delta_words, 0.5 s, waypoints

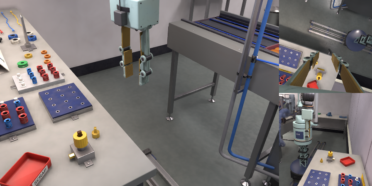R -9 377 706, 2 100 1, 69 -1 -72, 60. Camera 601, 0 54 84, 100 -1 0

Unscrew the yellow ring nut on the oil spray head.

R left 98 down 20 near 80 cw 25 tipleft 1
